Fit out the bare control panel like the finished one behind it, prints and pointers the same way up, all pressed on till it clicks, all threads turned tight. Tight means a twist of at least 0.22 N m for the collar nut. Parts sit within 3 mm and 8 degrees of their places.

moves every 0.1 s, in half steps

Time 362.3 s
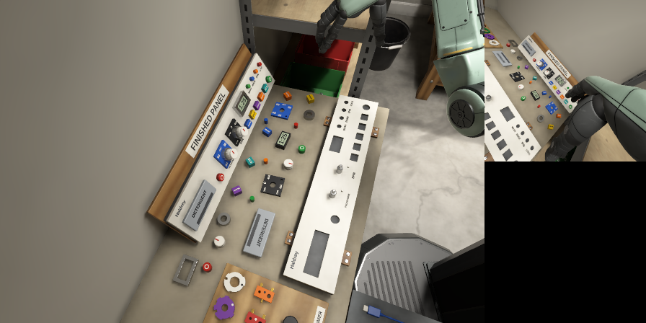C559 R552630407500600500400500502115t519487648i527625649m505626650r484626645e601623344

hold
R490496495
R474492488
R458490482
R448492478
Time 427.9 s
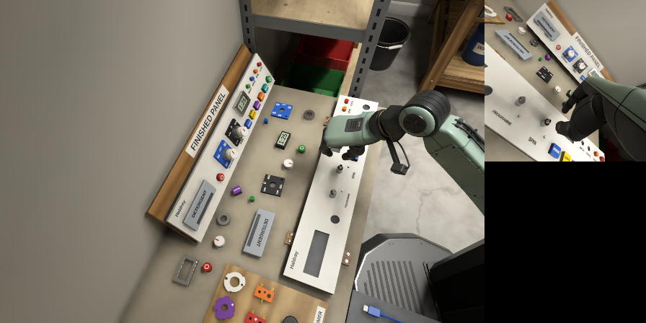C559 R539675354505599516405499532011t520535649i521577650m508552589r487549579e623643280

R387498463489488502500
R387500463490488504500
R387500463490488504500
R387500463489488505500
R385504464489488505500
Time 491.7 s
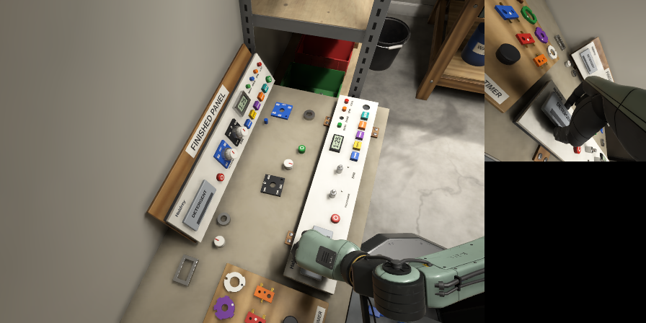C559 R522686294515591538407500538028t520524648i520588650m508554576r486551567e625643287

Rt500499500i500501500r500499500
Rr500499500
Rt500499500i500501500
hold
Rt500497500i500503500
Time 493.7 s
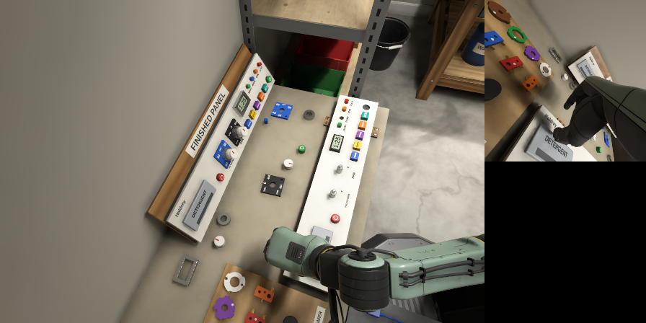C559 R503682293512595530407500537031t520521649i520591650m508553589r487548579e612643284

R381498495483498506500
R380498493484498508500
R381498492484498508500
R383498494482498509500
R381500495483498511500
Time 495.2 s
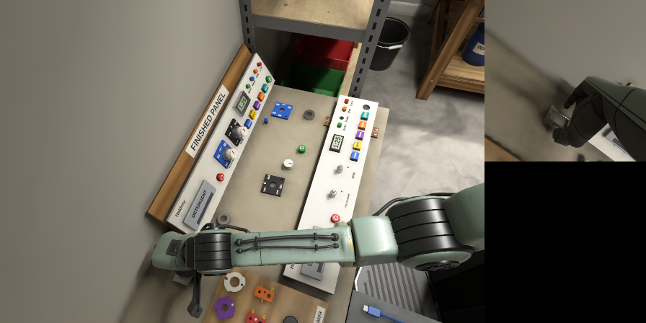C559 R440689288500600500406500533033t519520648i520592650m508553589r487548579e556622284

hold
hold
R501510502
R503520501
R500520500
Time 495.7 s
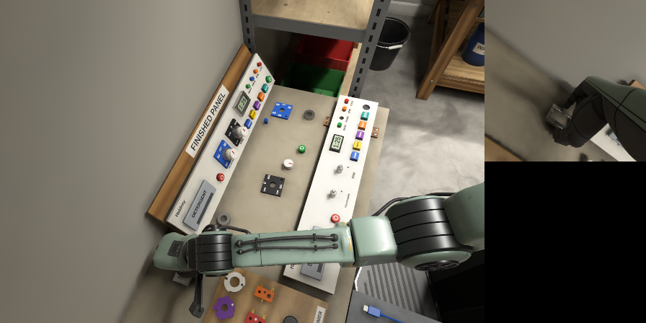C559 R440692288500600500406500533033t519520648i520592650m508553589r487548579e555622284

R500514500t500502500i500498500
Rt500505500i500495500
Rt500508500
R500500500t500504500i500495500
Rt500503500i500495500
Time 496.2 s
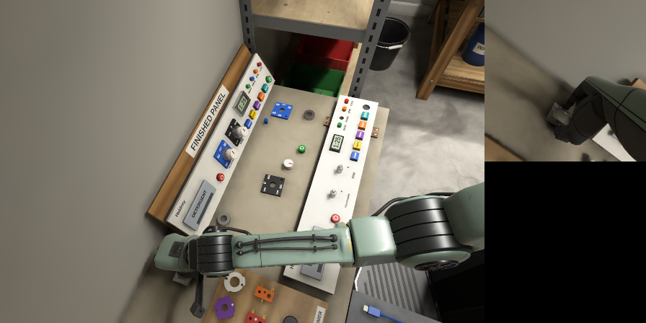C559 R440693288500600500406500533024t520526649i520587650m508553589r487548579e555622284

Rt500503500i500495500
Ri500495500
Rt500501499i500497499
Rt500506499i501492498m500500498r500501498
Rt501511498i502488497m500500496r500500496
R500500500500498500500t501513498i502488498
R500496500m500500496r500500497
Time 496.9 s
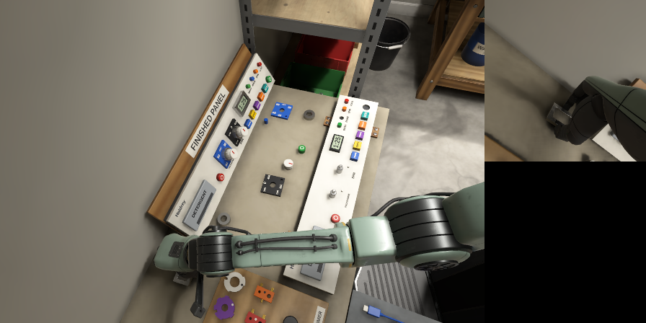C559 R440693288500600500405500532022t520528648i520584650m508553586r487548576e555622284

R502490499m500500496r500500497
R508480497m500500496r500500497
R521470499m500500496r500501497
R539460509m500500496r500501497
R553458521500502500500
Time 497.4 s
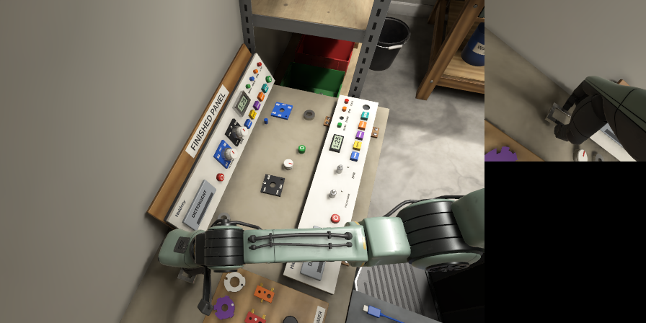C559 R446686289500600500405500533022t520528649i520584650m508553579r487549571e561626285

R571466541m500500497r500501497
R584478558
R589490569m500501498r500501498
R588496575501502497500
R588498575r500501499
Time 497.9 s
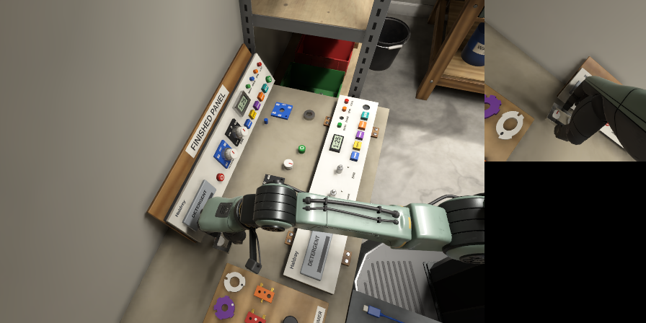C559 R469681307499600500406499534022t520528649i520584650m508554576r487551568e582637289

R588500575
R588500575
R588500575499502498500
R588498575
R588498575502502499500
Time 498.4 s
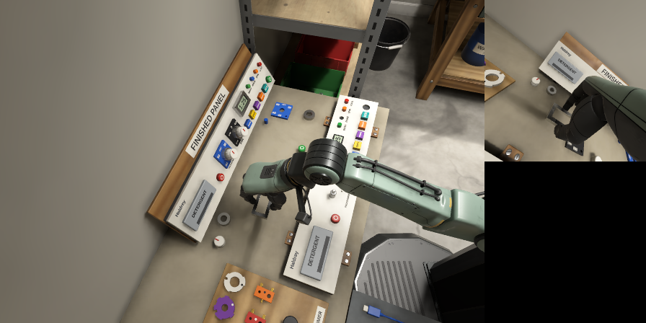C559 R494680327499600499406500535022t520528649i520584650m508554576r487551568e601642291

R588500575
R586500576501502497500
R586500576
R586500576
R586498573502502499500
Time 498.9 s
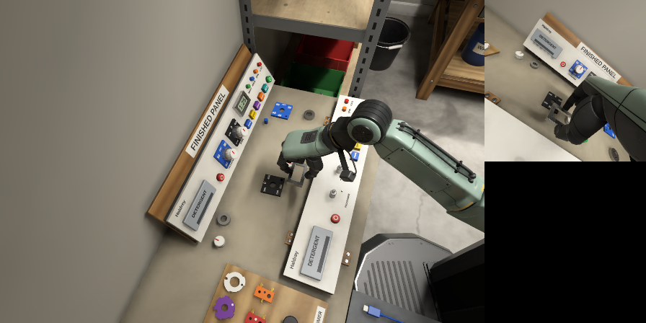C559 R518680348499600500407500536022t520528649i520584650m508554576r487551568e612643290

R586498573
R586500573501502497500
R585500574
R577500570501502497500
R567500562
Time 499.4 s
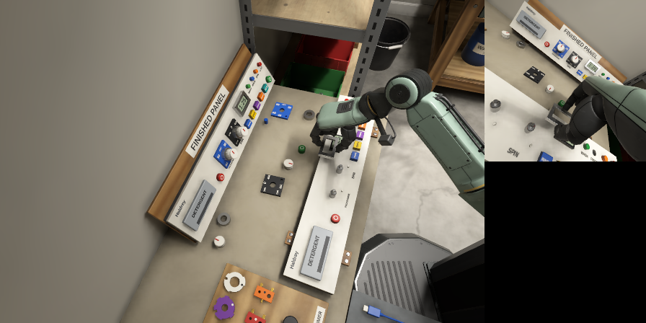C559 R539680366499600500407500537022t520528649i520584650m508554576r487551568e615643290

R549504544
R532512527
R515512512
R504510502500502500500
R500506500
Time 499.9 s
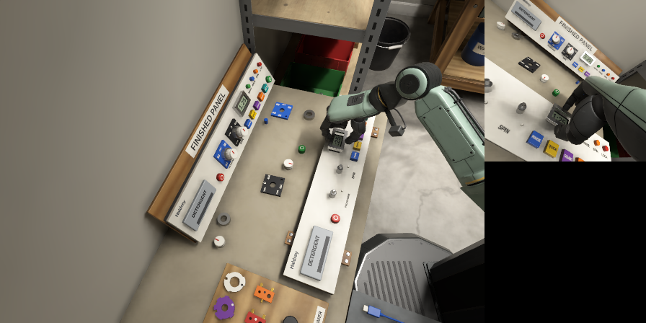C559 R547682373500600500407500538022t520528649i520584650m508554576r487551568e615643291

R500502500
R500500500502500499500
Rt502512497
hold
hold
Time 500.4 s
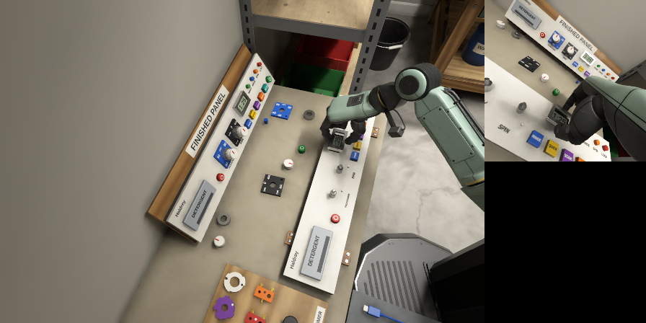C559 R547682373500600500407500538022t521528648i520584650m508554576r487551568e615643291

R498502501
R498506501498502501500
R500508500
R500508500500500500500
R500508500
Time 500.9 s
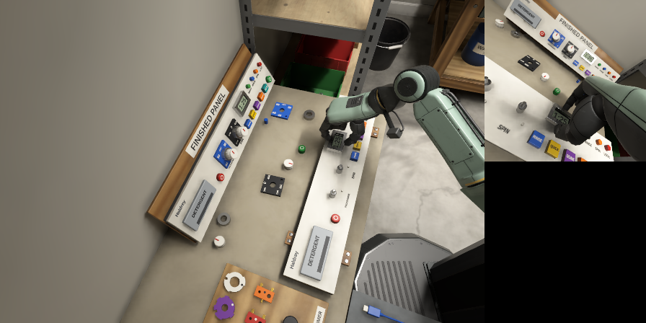C559 R547684373500600500408500539022t521528648i520584650m508554576r487551568e615643291

R500508500
R500510500
hold
hold
hold
Rt500507499i500493499
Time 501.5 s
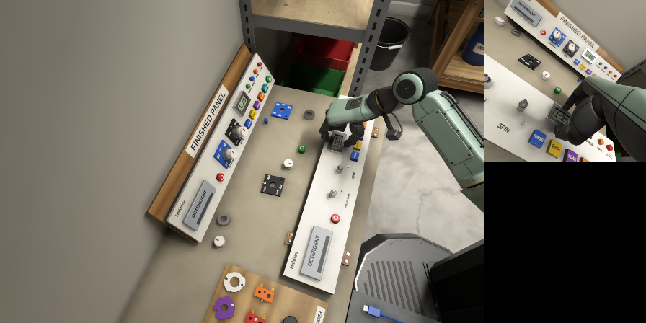C559 R547685373500600500408500538022t521528648i520584650m508554576r487551568e615643291

Rt500501500i500499500
Rt500499500i500501500
hold
Rt500499500i500501500
Rt500499500
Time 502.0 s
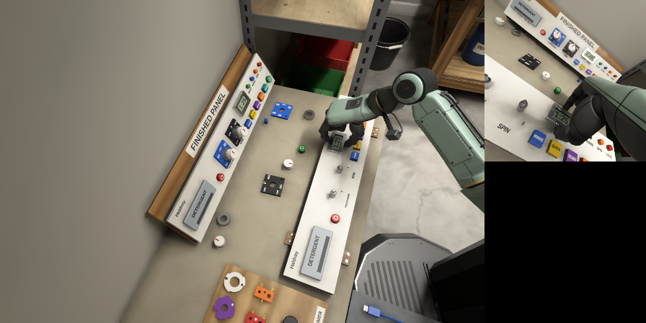C559 R547685373500600500408500538025t520526648i520586650m508554576r487551568e615643291

Rt500497500i500503500
hold
Ri500503500m500499503r500499503
Rm500499508r500499506
Rm500498509r500499506
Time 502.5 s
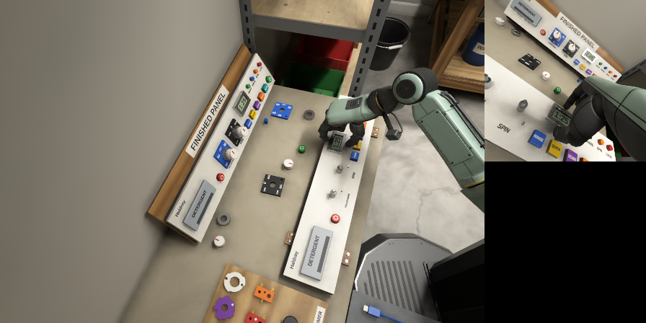C559 R547685373500600500408500538029t520523648i520589650m508553580r487550571e615643291

Rt500499500m500499508r500499507
R500498500m500500506r500499506
R500496500t499499501r500499505
R500494500
R502490499
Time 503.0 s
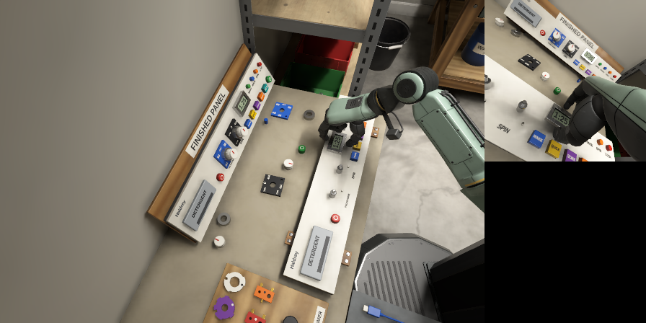C559 R547685373500600500408500538030t520522649i520590650m508552589r487549579e615643291

R502488499
R499486498
R500484500
R500486500
R500490500
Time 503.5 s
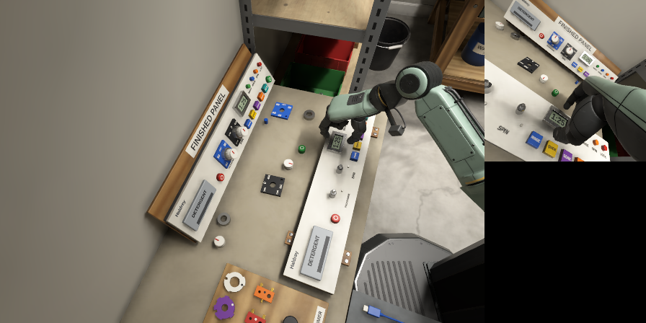C559 R547681373500600500408500538030t519522649i520590650m508552589r487549579e615643291

R500498500500498500500
R500506500t500505500i500496500
R500510500t500508500i500493500
R502508499t500511500i500490500
R502504499t500511500i501489500
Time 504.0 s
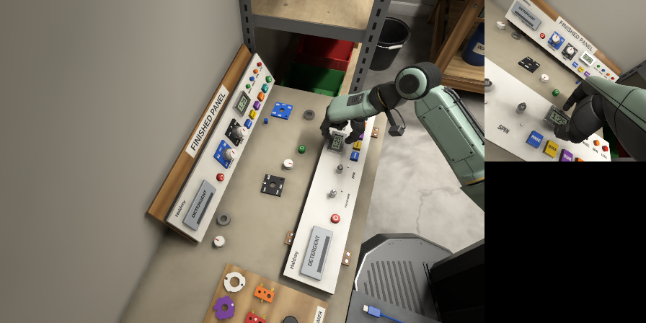C559 R547682373500600500407500538019t520530649i520583650m508552589r487549579e615643291

R500502500t500511500i501489500
Rt500505500i501493500
Rt500502499i500497499
R500500500t500502499i500498499
R500504500i500499500
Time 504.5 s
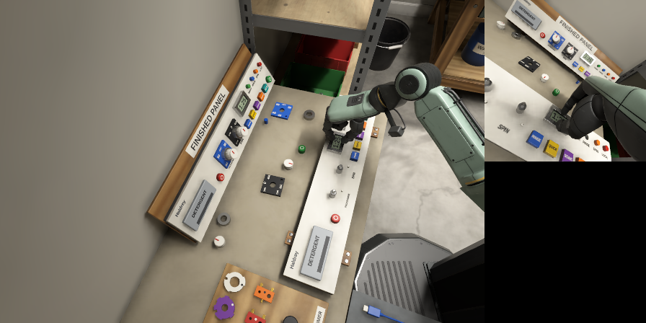C559 R547682373500600500407500538004t520539649i521572650m508552589r487549579e615643291

R500512500
R500524500
R502536499t500504499i500497499
R502548499t500511497i501492497m500500497r500500497
R501554497t501517495i502486495m500500496
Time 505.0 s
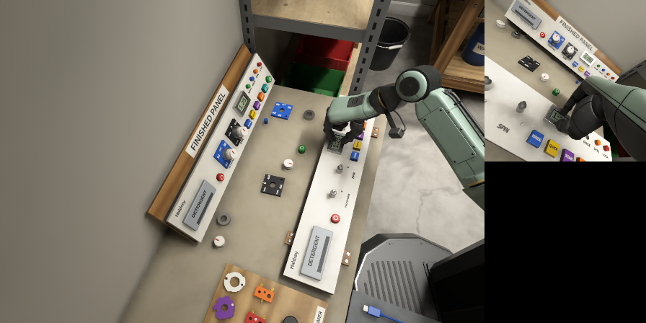C559 R547683373499600501407499538003t520539648i522569649m508552589r487549579e615643291

R499554498t501520494i503484494r500500496
R494546502t502523493i503486494m500500496r500500497
R491528501t502521493m500500496r500500497
R489510502t501519494i501491496m500500496r500500497
R490500504t499495502i497513505m500500503r500500503
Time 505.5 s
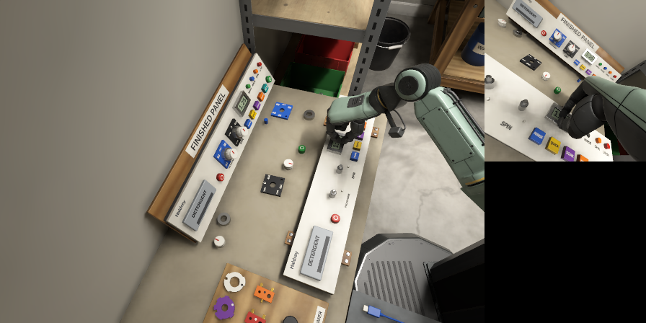C559 R548683373502600499407502538000t520544647i524558646m508552581r487549573e615643292

R492490503m500500507r500499506
R496482500m500500507
R502480499m500500503r500500503
R502490499m500500502
hold
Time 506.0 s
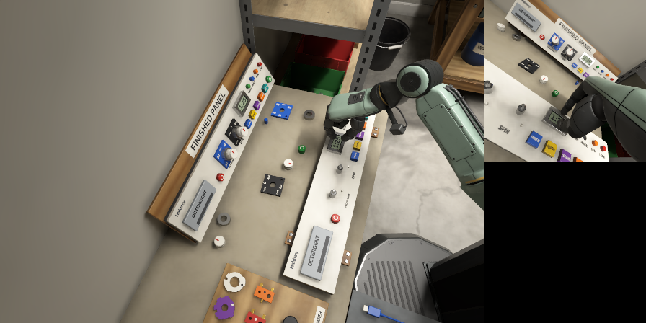C559 R547680373500600500407500538003t519540649i522571651m508552589r487548580e615643292

hold
R500490500
R500484500
R500500500
R500520500
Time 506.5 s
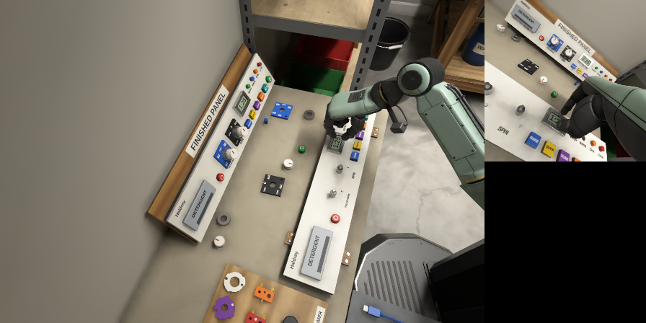C559 R547679373500600500407500538003t519540649i522571651m508552590r487548580e614643292

R500522500
R500514500
hold
hold
R500500500
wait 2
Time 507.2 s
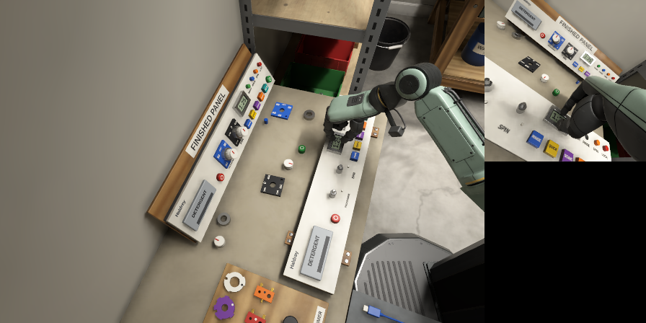C559 R547682373500600500407500538003t519540649i522571651m508552590r487548580e615643291

R500504500
R500510500
R500522500
R502536499t500501500
R503550498i499502500
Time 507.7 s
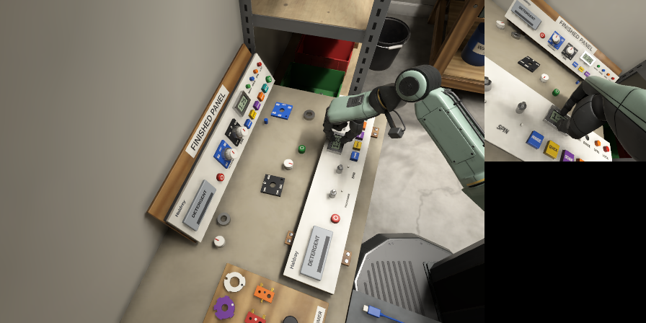C559 R547683373499600501407498538002t519540648i522570650m508552590r487548580e615643291

R503562498
R505564497t501501500i499502500
R493506507499500498500
hold
R495508508
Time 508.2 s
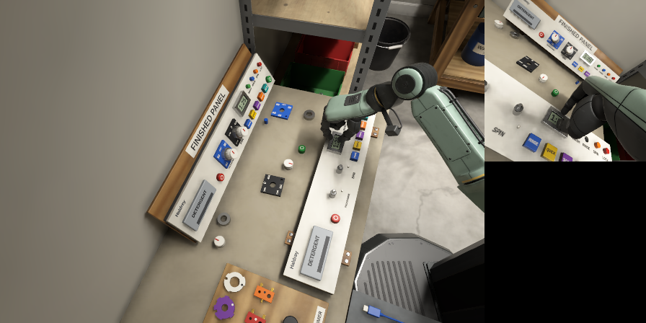C559 R546683374499600500407499538003t520540648i521572650m508552590r487548580e614643292

hold
Rt498500500i500499500
Rt499497501i500501500
R491496501500502500500t499491501i499504500
R481482500500506500500t499487501i499508500
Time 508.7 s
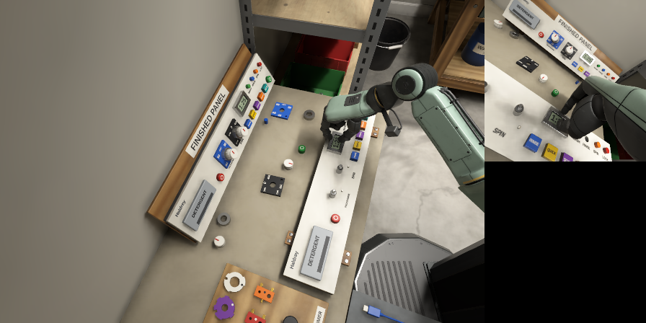C559 R545682374500600500408500539007t519538649i521575650m508552590r487548580e614643292

R457480499501514502500t500487501i499508500
R427492497500522500500t500494500
R412508496500526500500t501499500
R416518499500526500500
R438526499501520502500
